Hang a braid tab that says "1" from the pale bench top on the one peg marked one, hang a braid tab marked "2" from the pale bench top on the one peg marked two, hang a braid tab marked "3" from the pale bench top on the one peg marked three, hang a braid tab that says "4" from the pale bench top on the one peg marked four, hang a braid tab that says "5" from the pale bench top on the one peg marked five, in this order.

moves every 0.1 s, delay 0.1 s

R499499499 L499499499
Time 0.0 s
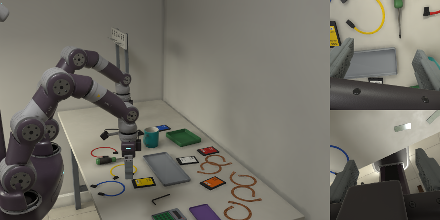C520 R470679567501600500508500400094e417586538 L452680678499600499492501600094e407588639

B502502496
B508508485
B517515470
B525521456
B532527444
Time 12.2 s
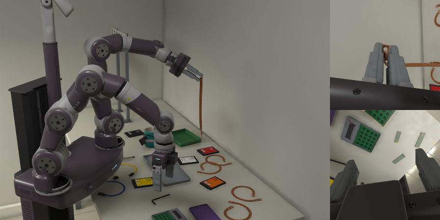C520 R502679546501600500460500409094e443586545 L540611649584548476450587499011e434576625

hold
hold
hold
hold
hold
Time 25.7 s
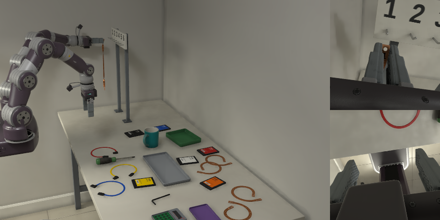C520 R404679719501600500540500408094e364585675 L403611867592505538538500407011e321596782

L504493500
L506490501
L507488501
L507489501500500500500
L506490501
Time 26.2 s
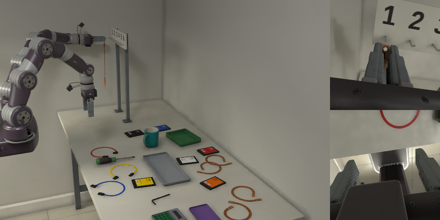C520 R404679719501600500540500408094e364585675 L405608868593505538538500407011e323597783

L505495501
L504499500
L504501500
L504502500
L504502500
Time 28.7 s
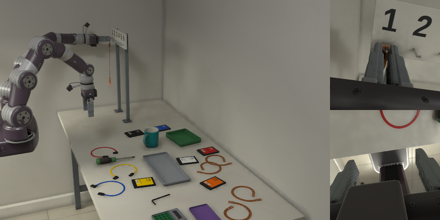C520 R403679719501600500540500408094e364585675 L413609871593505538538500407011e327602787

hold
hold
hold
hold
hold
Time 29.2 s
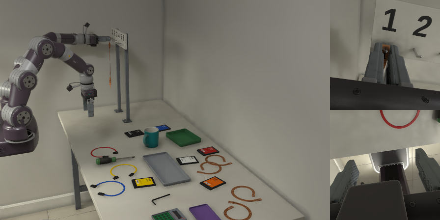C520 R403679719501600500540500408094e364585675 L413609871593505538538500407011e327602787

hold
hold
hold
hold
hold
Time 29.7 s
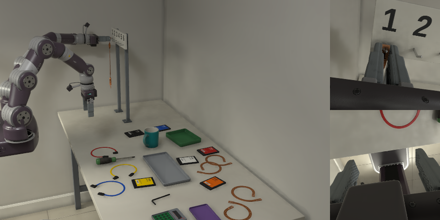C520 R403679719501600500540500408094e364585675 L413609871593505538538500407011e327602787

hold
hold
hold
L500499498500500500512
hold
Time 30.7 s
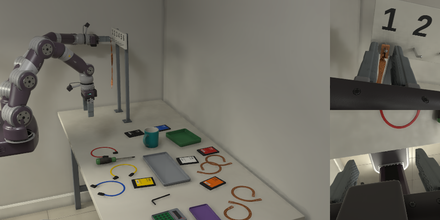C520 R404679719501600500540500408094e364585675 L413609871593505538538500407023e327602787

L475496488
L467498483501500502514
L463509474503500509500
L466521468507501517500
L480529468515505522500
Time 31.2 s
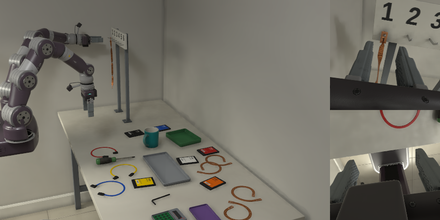C520 R403679719501600500540500408094e364585675 L399610863592508538538504408037e319592778

L492532472522510525500
L499533476525513525500
L500532477526515524500
Re500501500 L500530476525517523500e502495497
L500529475525519522500
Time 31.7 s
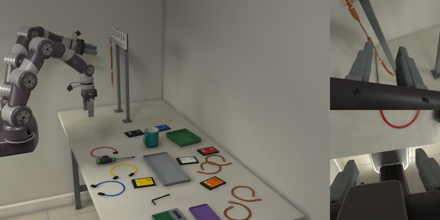C520 R404679719501600500540500408094e364586675 L394628848589535530507555417037e316586770

L500529477524520521500
L500529478524521520500
L500529477523522519500
L500528477522523518500
L499527477522524517500
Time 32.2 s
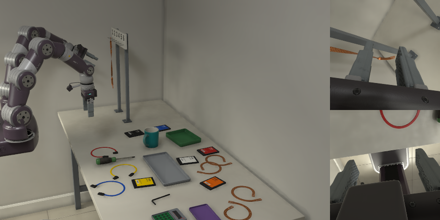C520 R404679719501600500540500408094e364586675 L394643837582554519460578451037e318586769

L499528477521526517500
L499527478520527516500
L499527478519528515500
L499527478519529514500
L499526478518530513500
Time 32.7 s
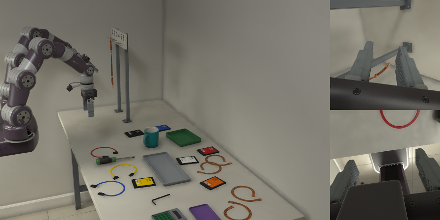C520 R404679719501600500540500408094e364586675 L394660825568573505427566517037e322588768

L498526479517531512500
L498526479516531511500
L499524480515531510500
L498524480514533510500
L498524479513534510500
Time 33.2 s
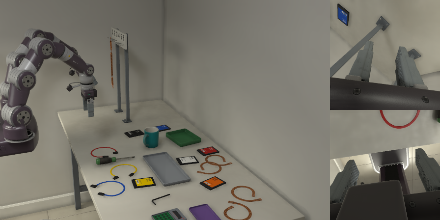C520 R404679719501600500540500408094e364586675 L393673815553585496440541569037e326590769

L498524480513534509500
L498524480512534508500
L498524480510534508500
L498524480509533508500
L498525479507532508500
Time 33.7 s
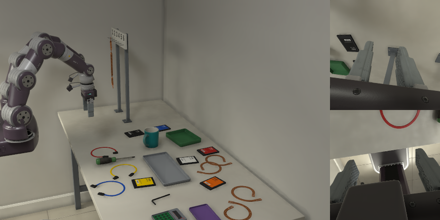C520 R404679719501600500540500408094e363586675 L393686805533594488492516598037e334594770

L498526479504527507500
L499525480501520506500
L499519483499512504500
L499513487499506503500
L499506493499502501500
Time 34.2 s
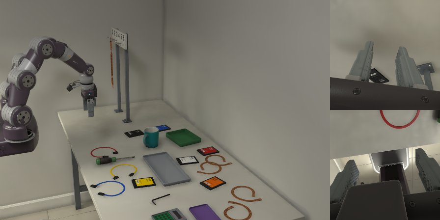C520 R404679719501600500540500408094e363586675 L392700795516597482534512593037e342600770

hold
hold
hold
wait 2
L499499500
hold
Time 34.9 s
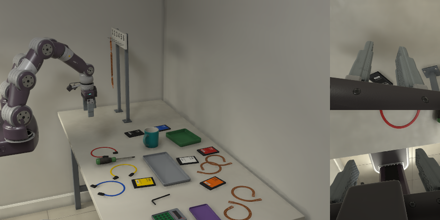C520 R404679719501600500540500408094e363586675 L392702794514597481535513593037e343601770

hold
hold
B502499498
B506495494
B512490488
L502499498 B518485481
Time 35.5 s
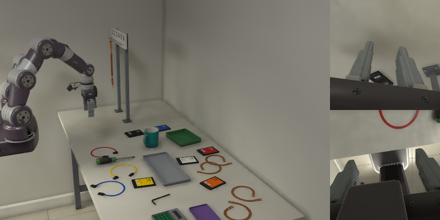C520 R405678718501600500539500408094e365586674 L394702793514597481536513592037e345601769

B523480474
B529475468
B534470463
B538466458
B542462453
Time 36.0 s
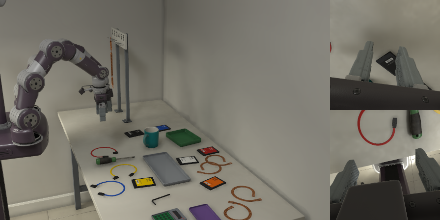C520 R425679702501600500530500405094e380586662 L422702778512597480545513588037e370602759

B545460450
B549457446
B551454444
B552453442
B553451441
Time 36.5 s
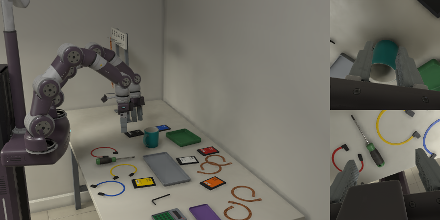C520 R457679667501600500511500401094e406586637 L469702742508597478561513578037e415601734

B553451440
B553452441
B552453442
B551454444
B548456446
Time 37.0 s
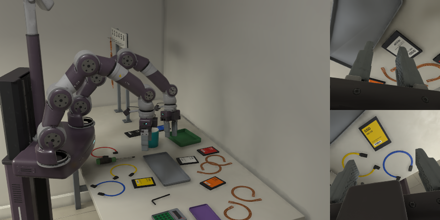C520 R486679619501600500489500401094e429586601 L514702690503597476577513563037e459601694

B546458448
B543462453
B539466457
B534470462
B530474467
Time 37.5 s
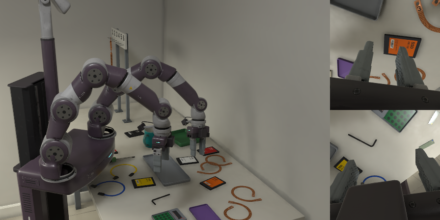C520 R501679575501600500471500404094e441585568 L541702640498597477587513547037e488601654

B525479473
B519484479
B513489486
B507494493
hold
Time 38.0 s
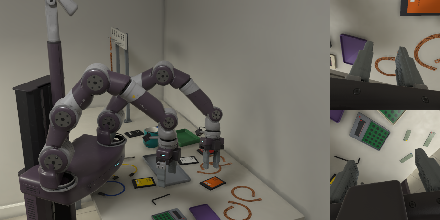C520 R505679553501600500462500408094e445585551 L551702613496597477591513539037e500601632

hold
hold
hold
hold
hold
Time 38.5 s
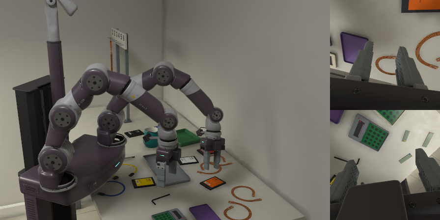C520 R505679552501600500462500408094e446586551 L551702612496597477591513539037e500601631

hold
hold
L504499498500501499500
L511500496501503497500
L518501495502509495500
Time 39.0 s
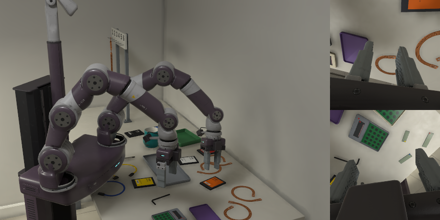C520 R505679552501600500462500408094e446586551 L553702612497597477592512538037e501602631

L523501494503516492500
L527501494505523490500
L529501493507528489500
L530501493508531488500
L532502492509532488500
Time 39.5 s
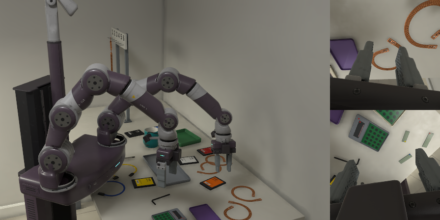C520 R505679552501600500462500408094e446586551 L565703609503599484600498506037e506608628

L534502492510533488500
L534502492511533488500
L534503493512532488500
L533506493513532489500
L532511493514532490500
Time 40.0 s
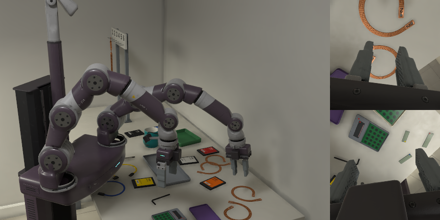C520 R505679552501600500462500408094e446586551 L584705606517598496583484446037e512618622

L530516493515532491500
L526522494515530493500
L521527495515528495500
L515531497511520496500
L509531498506510497500
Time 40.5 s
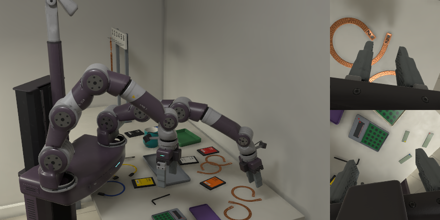C520 R505679552501600500462500408094e446586551 L600717602530595509535498406037e519641615

L504525499502504498500
L501516499
L500506500
hold
hold
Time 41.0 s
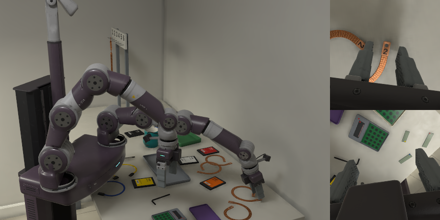C520 R505679552501600500462500408094e446586551 L602727602533594510529500404037e520648614

L498499500500500500483
L499501500
L500503500
L500503499
L500503499
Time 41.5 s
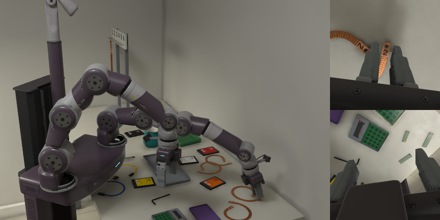C520 R505679552501600500462500408094e446586551 L602728602533594510529500404020e520650615

L500503499
L500504500
L500503500500501499500
L499504500
L499503500
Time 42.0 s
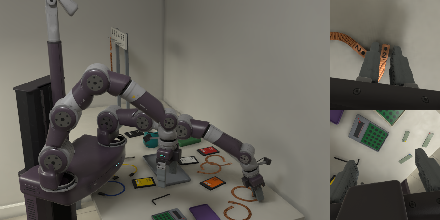C520 R505679552501600500462500408094e446586551 L603730602533594510528500404020e521653614

L499503500
L499503500
L498499500
hold
hold
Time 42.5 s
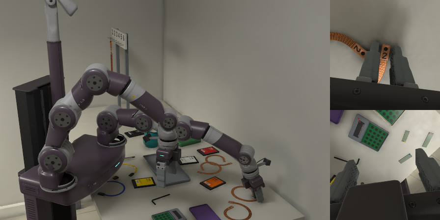C520 R505679552501600500462500408094e446586551 L603731602533594510528500404021e521654614

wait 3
L499498499
hold
hold
L499498500500500500479
hold
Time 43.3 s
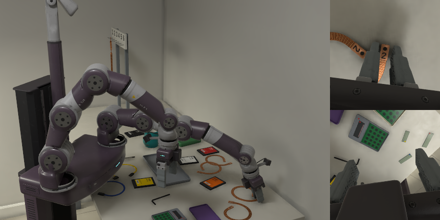C520 R505679552501600500462500408094e446586551 L603731601533594510528500404020e521654614

hold
hold
hold
hold
L498493501
L497485501
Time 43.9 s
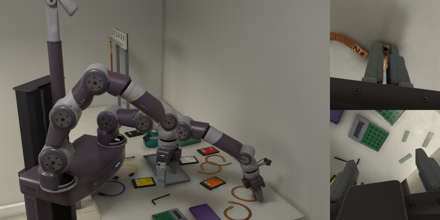C520 R505679552501600500462500408094e446586551 L603731601533594510528500404012e521655614

L496473500499498500500
L495463500497494500500
L494452500492486500500
L494446499486479499500
L494447499482473500500
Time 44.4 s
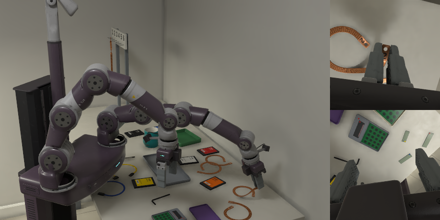C520 R505679552501600500462500408094e446586551 L602713601533594506542491409012e519640615

L495452499480470500500
L495455498479469501500
L495456498479469501500
L495456499479469501500
L494456501478470502500
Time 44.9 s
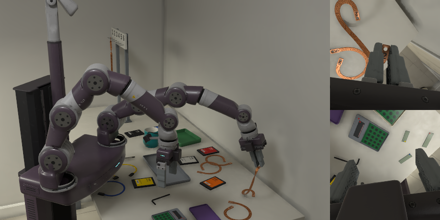C520 R505679552501600500462500408094e446586551 L600689601535593490581465453012e514621621

L493456503478470503500
L492457505478470504500
L491458508478470505500
L489459510477470506500
L488461512478471507500
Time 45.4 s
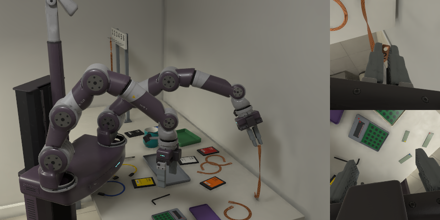C520 R505679552501600500462500408094e446586551 L595665604540588473591467525012e504603629

L487462514478471507500
L485465516478471508500
L484466519477471508500
L483468521477471509500
L483471522478472510500
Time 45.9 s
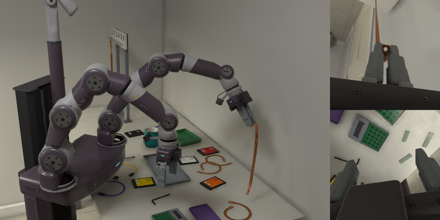C520 R505679552501600500462500408094e446586551 L589648612546581462568496573012e495594635

L482473523478472510500
L482476524478473510500
L482478525477473510500
L481479526477472509500
L481479526477472509500
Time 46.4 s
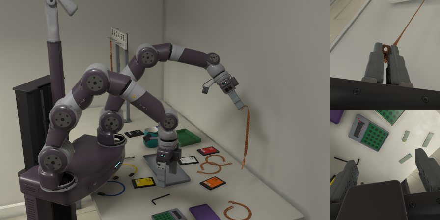C520 R505679552501600500462500408094e446586551 L580635625553572456520540589012e482585641

L481479527476473509500
L482480527476474509500
L482480527476474508500
L482480527476474507500
L481480528475474506500
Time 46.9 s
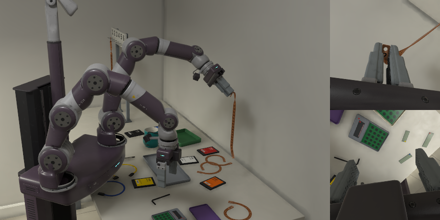C520 R505679552501600500462500408094e446586550 L571625640566561456471574560012e469580644

L480478531475474504500
L479477534478475503500
L479478533484480501500
L481480529491485499500
L486485522496489498500
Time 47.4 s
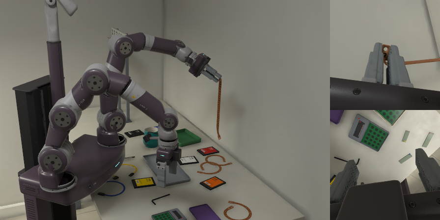C520 R505679552501600500462500408094e446586550 L560614657580549466451587511012e456576643

L490489514499494499500
L495494507500497499500
hold
hold
hold
